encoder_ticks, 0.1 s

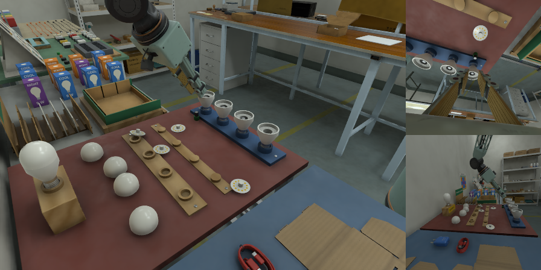R joints 49 46 92 -34 67 -38, 390 -672 121, -58 -11 -81, 17 -98 1, 32. Torso joints 115. Base. Camera 813 -88 436, -51 -65 -57, -79 61 0
2603,2570,3097,1665,2806,1614,32,115,0,0,2048

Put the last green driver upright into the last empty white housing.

2594,2602,3091,1661,2789,1635,32,115,0,0,2048
